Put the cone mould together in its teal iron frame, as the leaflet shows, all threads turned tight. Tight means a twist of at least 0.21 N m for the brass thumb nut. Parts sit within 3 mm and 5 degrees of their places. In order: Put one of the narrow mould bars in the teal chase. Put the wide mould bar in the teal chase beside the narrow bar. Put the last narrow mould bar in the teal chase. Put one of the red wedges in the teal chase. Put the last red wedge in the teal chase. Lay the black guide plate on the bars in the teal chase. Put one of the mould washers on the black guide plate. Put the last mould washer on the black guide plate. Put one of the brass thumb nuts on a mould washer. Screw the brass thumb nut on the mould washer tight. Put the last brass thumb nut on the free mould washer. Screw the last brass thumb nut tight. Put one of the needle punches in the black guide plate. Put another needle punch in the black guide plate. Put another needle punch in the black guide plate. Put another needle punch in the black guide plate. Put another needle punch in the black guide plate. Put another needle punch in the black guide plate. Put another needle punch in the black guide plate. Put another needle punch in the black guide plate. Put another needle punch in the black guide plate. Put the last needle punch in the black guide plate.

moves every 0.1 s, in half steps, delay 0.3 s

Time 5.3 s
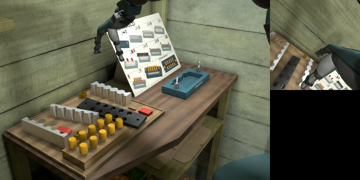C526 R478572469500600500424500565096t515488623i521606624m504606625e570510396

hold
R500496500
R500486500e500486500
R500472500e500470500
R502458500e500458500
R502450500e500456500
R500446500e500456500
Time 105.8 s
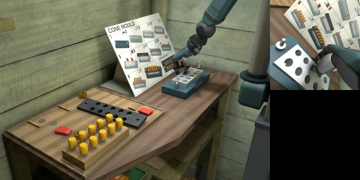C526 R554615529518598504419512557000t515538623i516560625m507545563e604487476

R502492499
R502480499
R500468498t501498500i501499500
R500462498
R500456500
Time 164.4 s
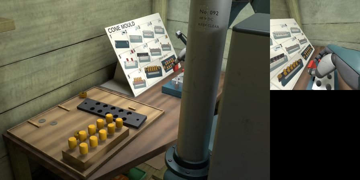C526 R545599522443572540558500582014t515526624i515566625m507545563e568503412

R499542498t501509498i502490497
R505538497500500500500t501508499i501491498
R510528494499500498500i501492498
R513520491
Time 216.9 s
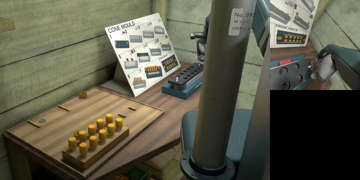C526 R577605549500600502502498600009t518530607i518562609m506544565e578512441

R500510500
R500504500
hold
hold
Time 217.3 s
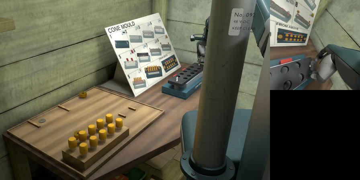C526 R577608548500600502502498600009t518530607i518562609m506544565e578513441

hold
R500508500
R500516500
R500518500
R500514500
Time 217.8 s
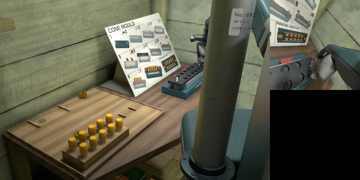C526 R577608548500600502502498600009t518530607i518562609m506544565e578513441

hold
hold
hold
Rt500501499i500497498
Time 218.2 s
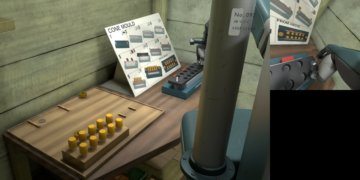C526 R577611548500600502502498600009t518530607i518562609m506544565e578515442

Rt500499500i500499500
Rt500498500i500502500
Rt499496500i499505500
Rt499495500i499508499m500500502
Ri499505500m500499505
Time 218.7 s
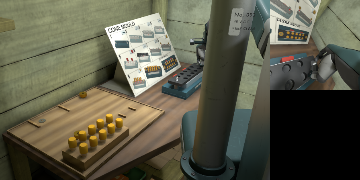C526 R577611548500600502502498600009t518529607i518562609m506544565e578515442

Rt500499500i500502500m500499507
Rm500500506
Rm500500504
Ri500500499m500500503
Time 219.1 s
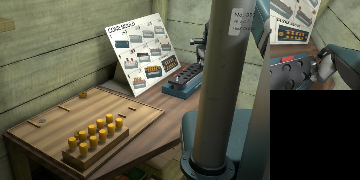C526 R577611548500600502502498600017t517524607i517569608m506544568e578515442

hold
hold
R500478500t500497500i500502500
R497454497500498500500
R483444486500496500500
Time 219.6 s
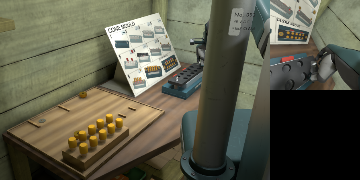C526 R577611548500600502502498600016t517525607i517569607m506543574e578515442

R464448469500494500500
R442470449500490500500
R423494434498486500500
R414508428498486500500
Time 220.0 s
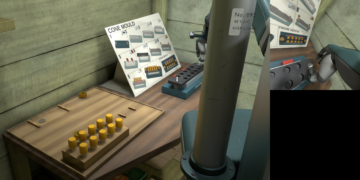C526 R574603546500600502500498600020t517522607i517571608m506543574e578510440

R410512427500484500500
R411512425500484500500
R411510425498484500500
R409510425498484501500
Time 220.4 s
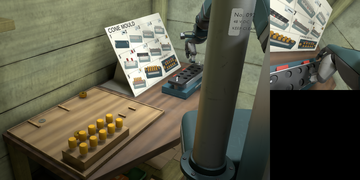C526 R559601533501600502491498600020t517522607i517571608m506543574e572499432

R409512425498482500500
R409512425500480500500
R409510425500480500500
R409512425498480501500
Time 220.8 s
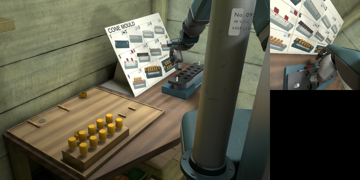C526 R541604517500600502478498598020t517522607i517571608m506543574e565492426

R409512425498480501500
R409512425498480500500
R409510423500478500500
R409510423500478500500
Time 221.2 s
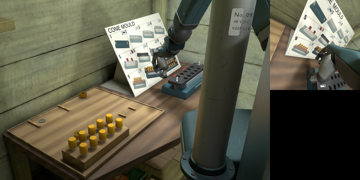C526 R523606501500600502464498593020t517522607i517571608m506543574e558489420

R409510423500478502500
R409512425498478501500
R407512422498476500500
R407512422500476500500
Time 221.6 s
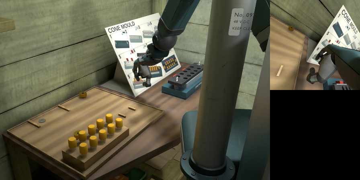C526 R505608485500600502450498587020t517522607i517571608m506543574e550487415

R409510423500476502500
R409510425500478502500
R406510428500478502500
R397512439500478500500
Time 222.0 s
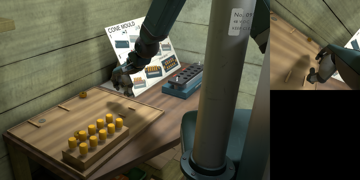C526 R487611470500600502436498577020t517522607i517571608m506543574e542487410

R392512452500478500500
R387510465500482500500
R387510475500484502500
R386510479500486502500
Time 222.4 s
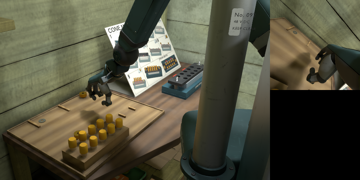C526 R467613456500600502424499565020t517522607i517571608m506543574e533490405

R386510479500486502500
R390510480500486500500
R397510482500488502500
R419508485500492502500
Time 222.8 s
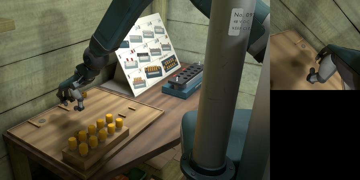C526 R443615451499600501417499556020t517522607i517571608m506543574e522498403

R445504491501494502500
R472500495
hold
hold
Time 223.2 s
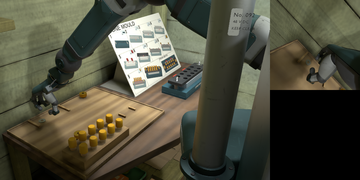C526 R424618448500600501413499549020t517522607i517571608m506543574e512509402

hold
R500516500t500501500
R498530500498502500500t500503499i500497499m500500499
R500536500t500501500i500499500m500500501
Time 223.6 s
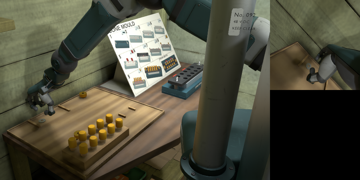C526 R422618447499600501412498548020t517522607i517571608m506543574e511512402

R500532500t500503499i500498499m500500499
R502524500t499500500i500501501m500500501
R500516500t499500500
R500508500t500499500
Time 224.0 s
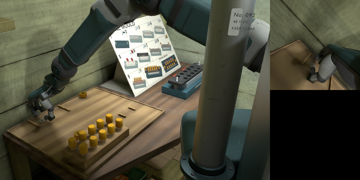C526 R422623447499600500413499549018t517524606i517569607m506543574e509515403

hold
hold
R500504498
hold
R502504499500500500500
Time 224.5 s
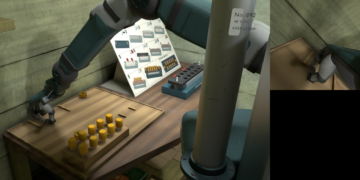C526 R422626447499600501413499549018t517524606i517570607m506543575e508517403

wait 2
R500504500t500504500i500495500
hold
R500502498
Rt501503500i501495500
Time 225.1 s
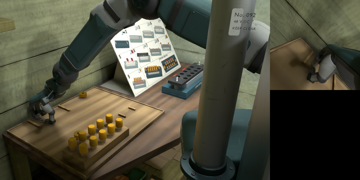C526 R422626447498600501413498549018t517524606i517570607m506543575e509517403

hold
Ri501495500
Rt500502500i500496500
Rt500499500i500499500m500500499
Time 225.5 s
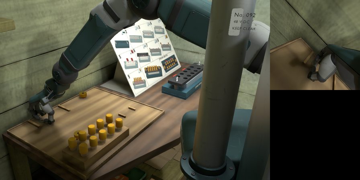C526 R422626447499600501413498549011t517528606i518564607m506543575e508517403

Rt500502499i500497499m500500497
R502500500
R502500500t500504499i500496499m500500497
Rm500500497
Rm500500497
R500502500i501495498m500500497
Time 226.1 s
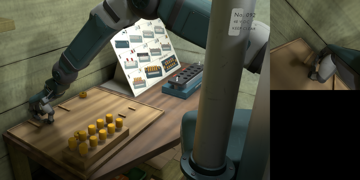C526 R422626447499600500413499549009t517529606i518563608m506543572e508517403

hold
Rm500500497
hold
hold
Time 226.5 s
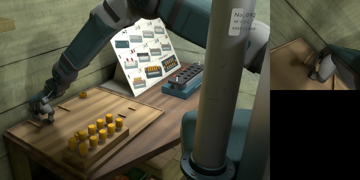C526 R422626447499600501413499549009t517529607i518563608m506543568e508517403

R500492500m500501498
R500484500
R500470500
R505460503
R528458513500504500500
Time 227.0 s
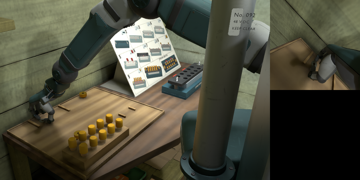C526 R422625447499600500413499549009t517529607i518563608m506544565e509517403

R554462523500508500500
R578470535500512500500
R593480543500514500500
R600486546500516500500
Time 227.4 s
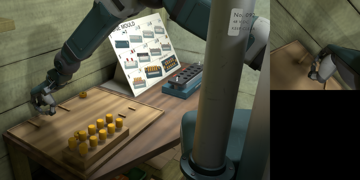C526 R426618449499600501414498551010t517529607i518563608m506545564e511511402

R602488547500518500500
R602486547499518498500
R602486547499518498500
R602488547500518498500
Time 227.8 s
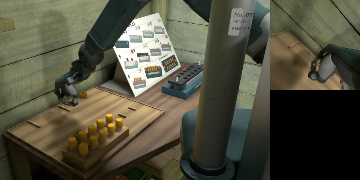C526 R445613457498600501420497560010t517529607i518563608m506545564e521501405

R602488547500518500500
R604486547500520500500
R603486549500520498500
R603488549500520498500
